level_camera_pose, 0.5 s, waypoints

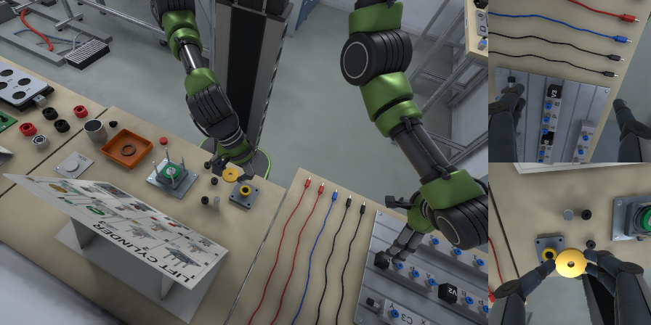R 28 617 380, -2 100 1, -89 -2 45, 40, tips 0 -28 145, 12 28 146, -12 29 146. L 435 586 224, 0 100 0, 36 0 93, 126, tips 0 75 145, 12 -74 147, -12 -74 147. Base. Camera 726, 9 82 56, 99 -10 0
R507654345498600501411498545040t500500500i500500500m500500500 L609647306500600500536500593126t500500500i500500500m500500500 B500500500

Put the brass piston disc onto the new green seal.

R465647354497600501411497546025t500510497i500492498m500491498
